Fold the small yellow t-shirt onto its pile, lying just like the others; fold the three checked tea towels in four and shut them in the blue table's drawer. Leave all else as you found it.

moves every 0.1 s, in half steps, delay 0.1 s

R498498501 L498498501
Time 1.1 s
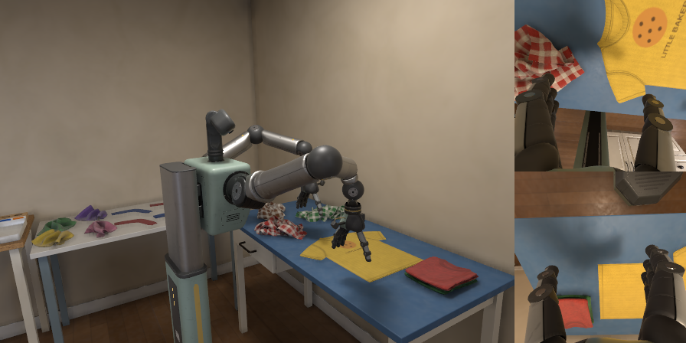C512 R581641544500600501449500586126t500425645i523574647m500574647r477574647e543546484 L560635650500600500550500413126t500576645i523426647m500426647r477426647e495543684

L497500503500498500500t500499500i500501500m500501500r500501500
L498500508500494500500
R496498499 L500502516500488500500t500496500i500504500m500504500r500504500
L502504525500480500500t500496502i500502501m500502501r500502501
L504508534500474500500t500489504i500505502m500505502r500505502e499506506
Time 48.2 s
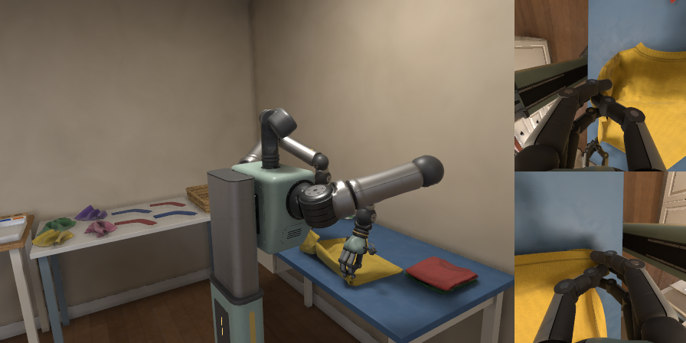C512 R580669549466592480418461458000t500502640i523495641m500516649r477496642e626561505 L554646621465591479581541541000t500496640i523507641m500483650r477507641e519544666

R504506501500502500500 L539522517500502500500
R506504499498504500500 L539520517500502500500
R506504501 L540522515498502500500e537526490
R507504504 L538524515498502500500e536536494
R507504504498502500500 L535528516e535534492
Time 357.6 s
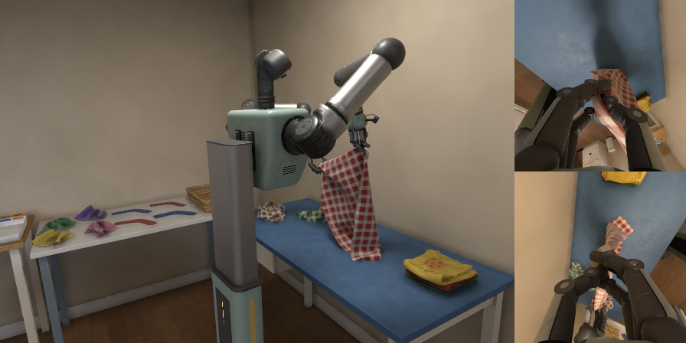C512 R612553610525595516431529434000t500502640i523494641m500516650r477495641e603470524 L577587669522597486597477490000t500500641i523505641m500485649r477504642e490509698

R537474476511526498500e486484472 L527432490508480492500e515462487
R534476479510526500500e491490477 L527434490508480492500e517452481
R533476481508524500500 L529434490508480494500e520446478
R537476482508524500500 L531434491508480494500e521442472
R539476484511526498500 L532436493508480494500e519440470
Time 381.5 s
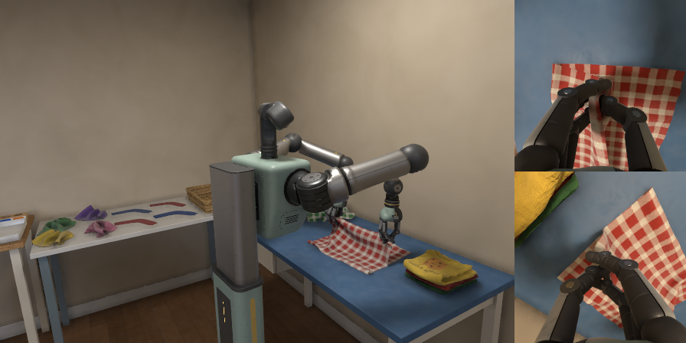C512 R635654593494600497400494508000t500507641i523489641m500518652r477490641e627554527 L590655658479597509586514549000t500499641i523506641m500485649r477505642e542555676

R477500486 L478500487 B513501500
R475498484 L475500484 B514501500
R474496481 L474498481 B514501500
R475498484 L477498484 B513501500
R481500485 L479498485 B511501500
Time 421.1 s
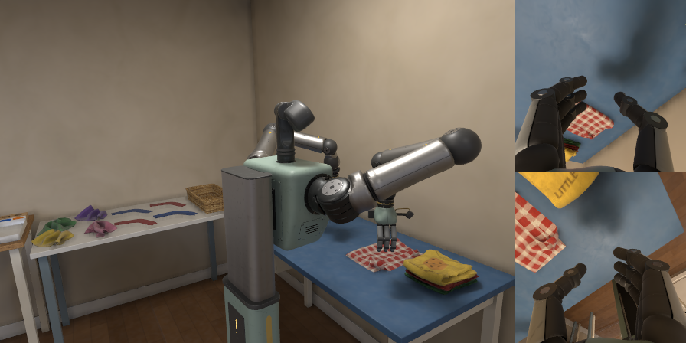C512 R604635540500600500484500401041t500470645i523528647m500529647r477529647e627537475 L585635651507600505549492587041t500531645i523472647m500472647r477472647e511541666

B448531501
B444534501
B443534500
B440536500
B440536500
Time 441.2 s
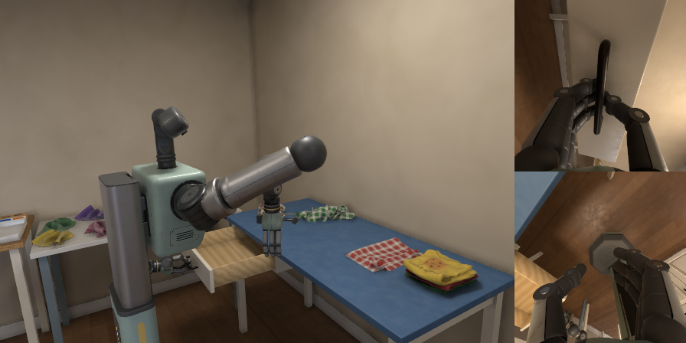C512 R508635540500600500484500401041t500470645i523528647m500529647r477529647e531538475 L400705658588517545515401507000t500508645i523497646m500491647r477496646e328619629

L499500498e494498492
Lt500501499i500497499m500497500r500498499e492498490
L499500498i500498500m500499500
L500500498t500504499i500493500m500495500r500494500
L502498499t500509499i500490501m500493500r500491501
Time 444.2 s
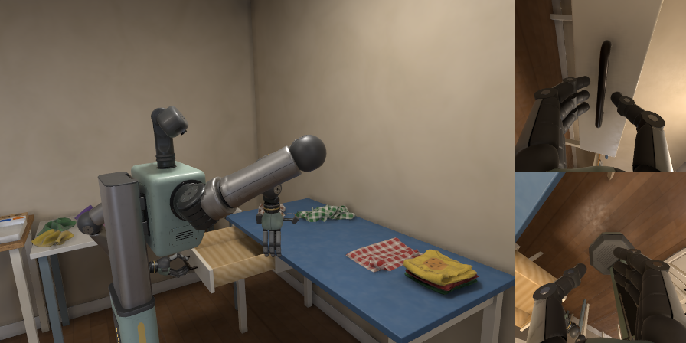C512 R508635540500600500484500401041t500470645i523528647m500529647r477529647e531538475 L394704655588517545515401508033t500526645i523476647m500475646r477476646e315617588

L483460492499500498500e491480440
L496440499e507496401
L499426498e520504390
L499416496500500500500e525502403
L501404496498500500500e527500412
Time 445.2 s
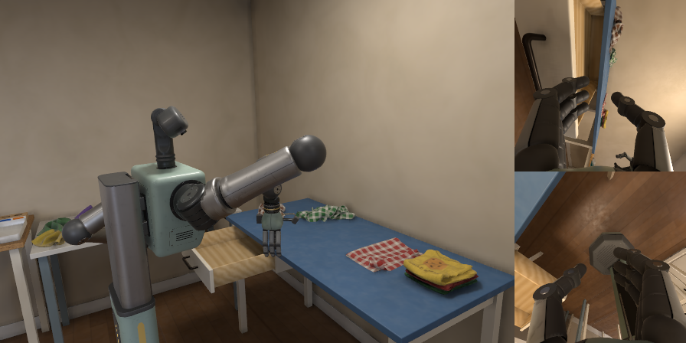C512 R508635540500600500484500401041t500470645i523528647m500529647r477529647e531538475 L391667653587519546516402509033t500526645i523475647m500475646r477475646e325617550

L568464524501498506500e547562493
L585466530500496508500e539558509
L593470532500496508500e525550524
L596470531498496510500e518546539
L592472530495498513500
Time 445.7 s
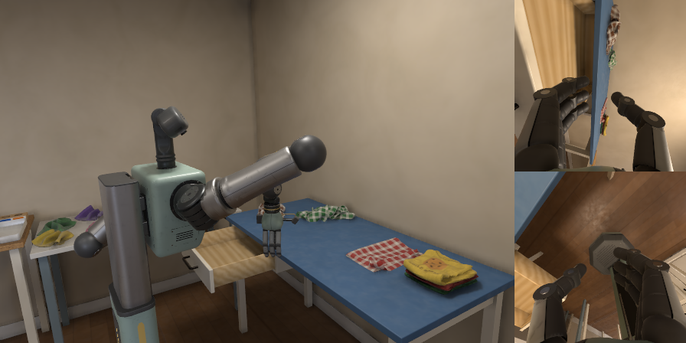C512 R508635540500600500484500401041t500470645i523528647m500529647r477529647e531538475 L412658660584525548523403510033t500526645i523475647m500475646r477475646e334631554

L590472529490498518500
L596474531486500523500
L597474531484500525500e484524663
L594476530484498525500e495510690
L586478526484498525500e511494708
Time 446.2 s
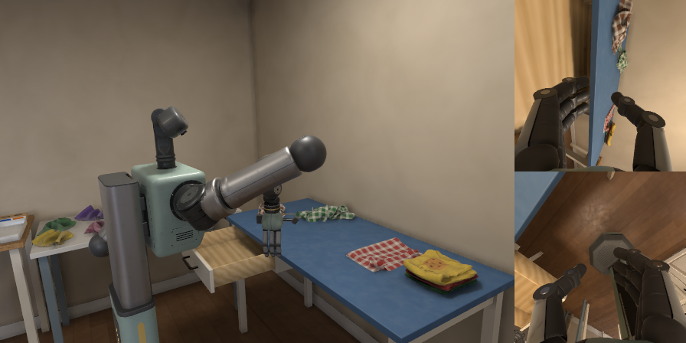C512 R508635540500600500484500401041t500470645i523528647m500529647r477529647e531538475 L439651669577545545540411521033t500526645i523475647m500475646r477475646e333639591

L575480522484498523500e524470711
L566480517487498522500
L551480510486498523500
L538478503484500525500t500501500i500499500m500499500r500499500
L523476497482498525500
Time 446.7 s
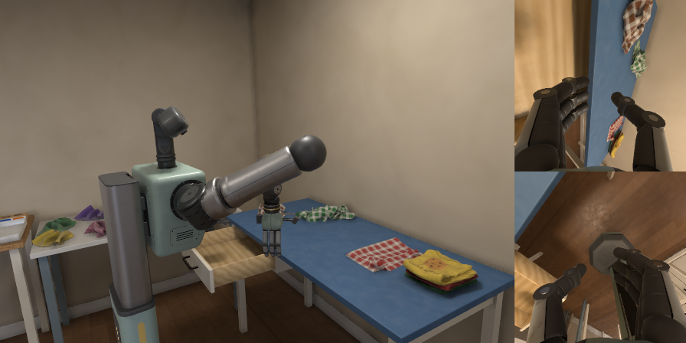C512 R508635540500600500484500401041t500470645i523528647m500529647r477529647e531538475 L457647674565566538558425533033t500526645i523475647m500475646r477475646e342622644

L512478494481496526500
L506482491484498523500t500502500i500499500m500499500r500499500
L501484494490498516500
L492488498491496510500t500501500e514372530
L489488502493496511500e516336520
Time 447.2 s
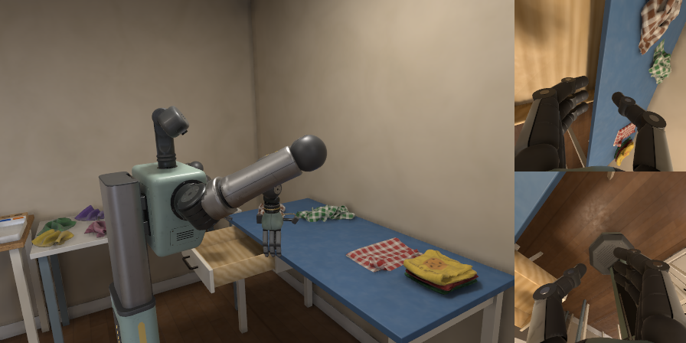C512 R508635540500600500484500401041t500470645i523528647m500529647r477529647e531538475 L460643673550581530569442543036t500528645i523474647m500474647r477474646e352584665

L499490494491498512500t500501500i500499500m500499500r500499500e544312512
L508484492488498516500e567326503
L511486488484500523500i500499500m500499500r500498500
L511480490484500525500t500501500m500499500r500499500
L506480491484498525500t500501500i500499500m500499500r500498500
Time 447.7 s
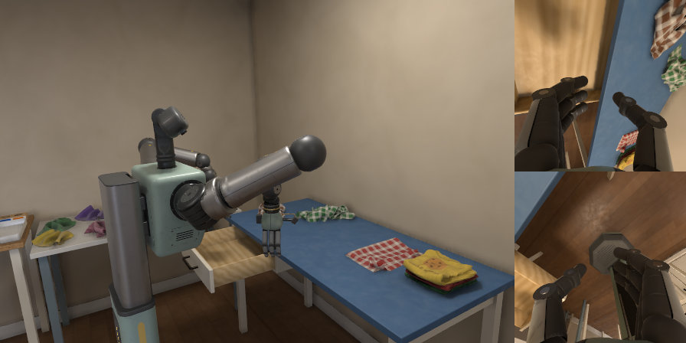C512 R508635540500600500484500401041t500470645i523528647m500529647r477529647e531538475 L460640672535591522576459550038t500529645i523473647m500473647r477473646e369544666

L504482493484496525500m500499500r500499500
L503484495484496523500t500502500i500498500m500499500r500499500
L503484497485498521500m500499500
L502486499487498520500t500501500
L500490498491498514500
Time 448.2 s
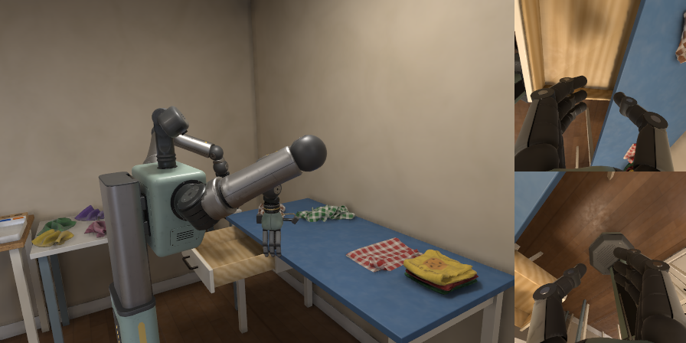C512 R508635540500600500484500401041t500470645i523528647m500529647r477529647e531537475 L461636670514599508581484557041t500530645i523471647m500472647r477472646e385532664

L500494498494498509500
hold
hold
hold
hold
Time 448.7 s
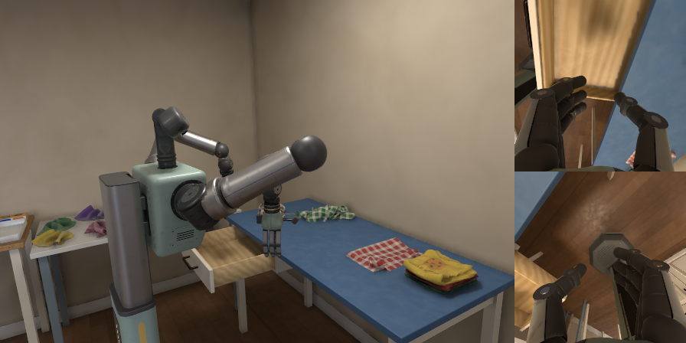C512 R508635540500600500484500401041t500470645i523528647m500529647r477529647e531537475 L461635670508600505581491558041t500530645i523471647m500472647r477472646e388531663

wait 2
L496496501500498500500
L493494504500496498500
L488494507500492498500
L486494509499490498500
L483492510499488496500e482500498
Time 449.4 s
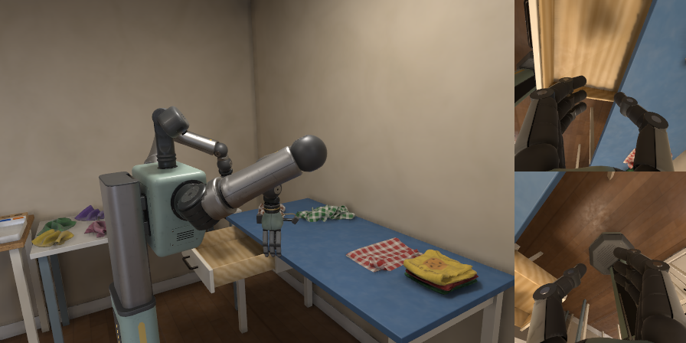C512 R508635540500600500484500401041t500470645i523528647m500529647r477529647e531537475 L459635672508600505578491561041t500530645i523471647m500472647r477472646e384532664

L480490514499486496500e476500496
L478490515497484495500e474504498
L476492515497480495500e469508499
L474492514497478495500e467508499
L472494514496478493500e461514499
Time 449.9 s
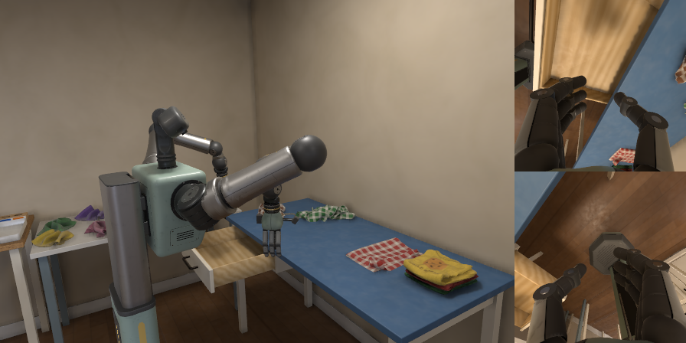C512 R508635540500600500484500401041t500470645i523528647m500529647r477529647e531538475 L454633676512599504567489573041t500530645i523471647m500472647r477472646e375534663

L473496512494476492500e459516499
L471498510492474492500e459518499
L474500506492474492500e459522499
L475502502490474491500e459528499
L478506499488474491500e459534499
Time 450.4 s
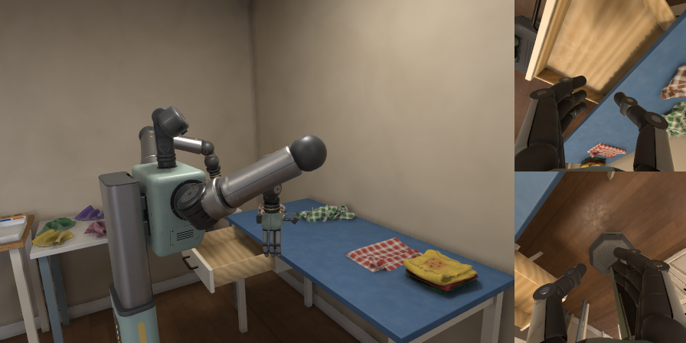C512 R508635540500600500484500401041t500470645i523528647m500529647r477529647e531538475 L447633679519598500548490587041t500530645i523471647m500472647r477472646e363540662

L483508494486474491500e461538501
L487512487484474490500e463542502
L494514482482476490500
L502516476482476490500
L509518471480478489500e478558505
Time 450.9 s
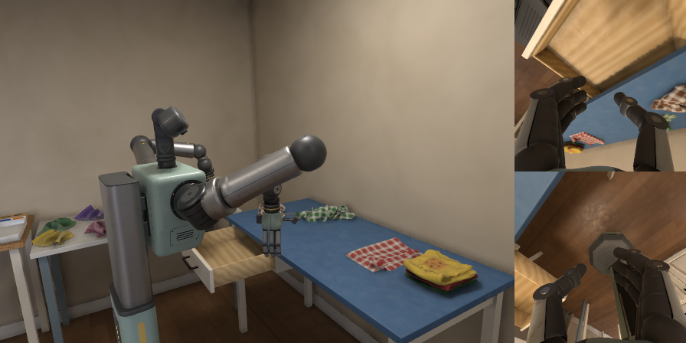C512 R508635540500600500484500401041t500470645i523528647m500529647r477529647e531538475 L445636677530595491525501597041t500530645i523471647m500472647r477472646e352552662

L515518464478480491500e484564508
L522518458476482490500e489570510
L530516452476486490500e500566510
L539512446475488492500e507568516
L545508439477490493500e519568517
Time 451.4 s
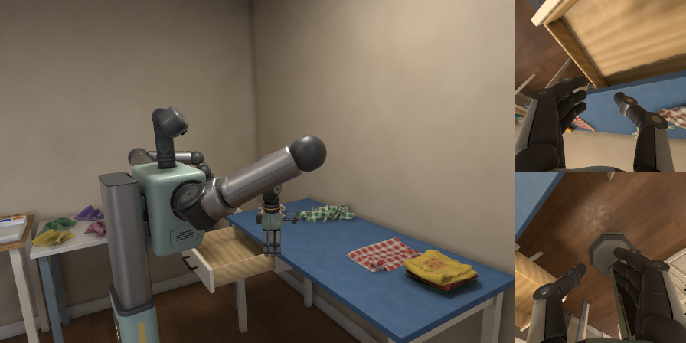C512 R508635540500600500484500401041t500470645i523528647m500529647r477529647e531538475 L451641666541588477510521597041t500530645i523471647m500472647r477472646e350569665

L550506434477494495500e529566517
L553502430477498495500e536560521
L556498427478500497500e545554519
L557490423480502499500e553546519
L556486421482504500500e563536521
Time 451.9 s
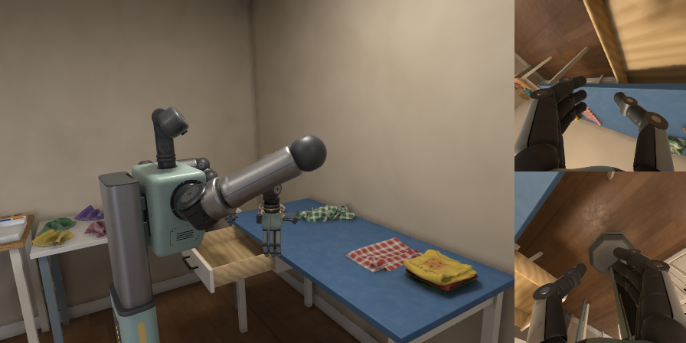C512 R508635540500600500484500401041t500470645i523528647m500529647r477529647e531538475 L466642648545580460508541591041t500530645i523471647m500472647r477472646e360583669

L552484420485506503500e569526520
L550482419487508503500e574516519
L543480422491510504500e574512515
L539480423494510507500e579502514
L532480425498510508500e579492512
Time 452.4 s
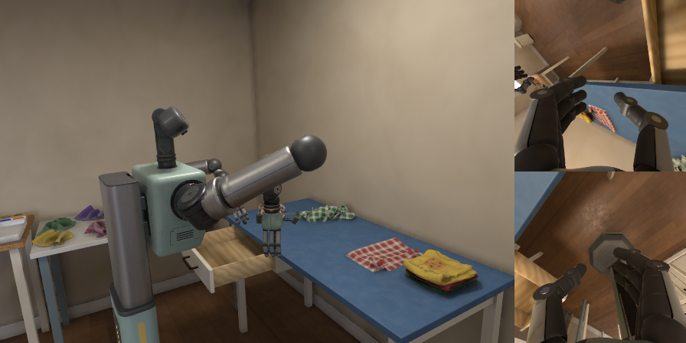C512 R508635540500600500484500401041t500470645i523528647m500529647r477529647e531537475 L480637624538576447512553584041t500530645i523471647m500472647r477472646e379587674

L526480432500512510500e580478510
L519482437504512511500e577470506
L515484444508510510500e575462503
L510486449510508511500e570456500
L506488458512506511500e564456497
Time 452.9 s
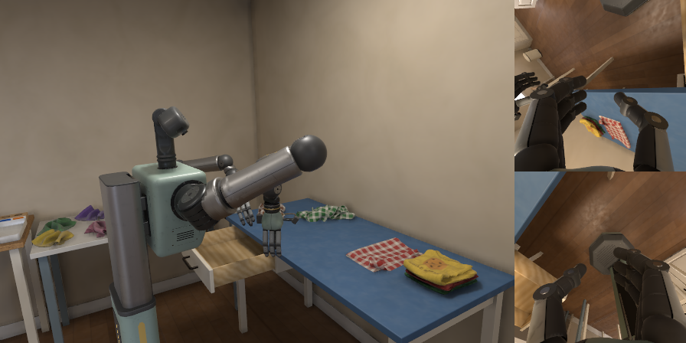C512 R508635540500600500484500401041t500470645i523528647m500529647r477529647e531537475 L485633609526581447515551585041t500530645i523471647m500472647r477472646e399578675

L501490467514506511500e560446491
L500492475518504512500e560442487
L498494483518502510500e551444485
L496494489520502511500e547442484
L495494497520500511500e541440481
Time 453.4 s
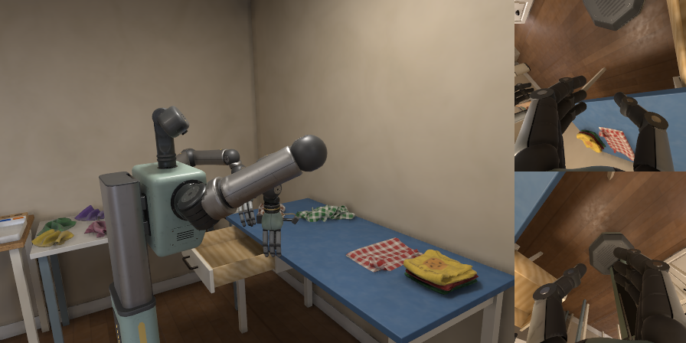C512 R508635540500600500484500401041t500470645i523528647m500529647r477529647e531537475 L486632603515590459514539591041t500530645i523471647m500472647r477472646e413563672

L493494503521498509500e537438476
L492494508521496507500e528440476
L493494513521496507500e526444475
L494494517521496507500e524448475
L493494519519494505500e519450474
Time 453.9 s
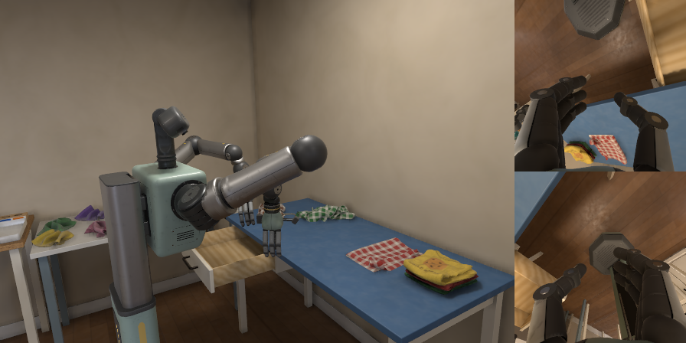C512 R508635540500600500484500401041t500470645i523528647m500529647r477529647e531537475 L484631606508597478509522597041t500530645i523471647m500472647r477472646e420548666

L493492519519494505500e516454475
L493490519518494504500e514458477
L495490519516494504500e511462478
L496492518514494501500e509468479
L496492518512496501500e507472481
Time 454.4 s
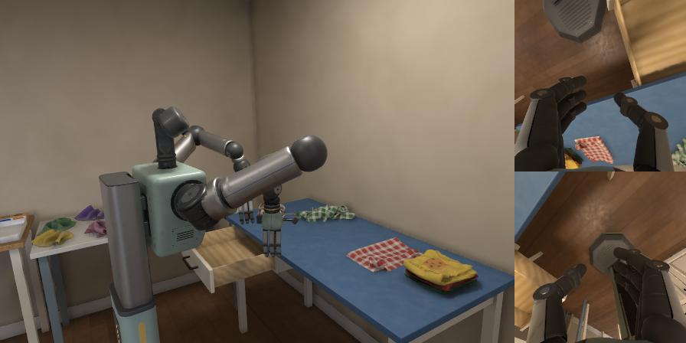C512 R508635540500600500484500401041t500470645i523528647m500529647r477529647e531537475 L483629612505600494502506600041t500530645i523471647m500472647r477472646e423537660

L494492515510496500500e506478483
L495494511508496502500e505484487
L496496507506498501500e504488491
L497496505504498501500
hold
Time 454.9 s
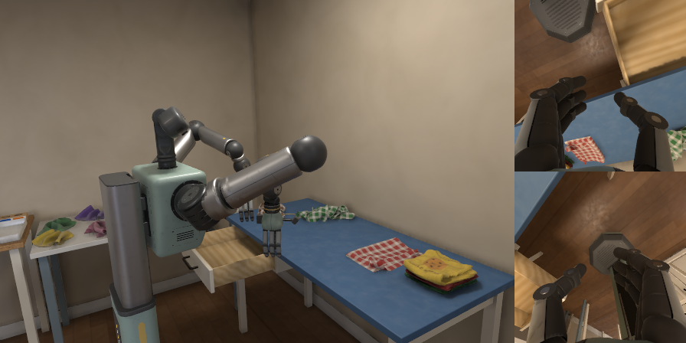C512 R508635540500600500484500401041t500470645i523528647m500529647r477529647e531537475 L482628615504600502499498600041t500530645i523471647m500472647r477472646e423532657

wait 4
L496498499
hold
hold
hold
B502500500
B507499500
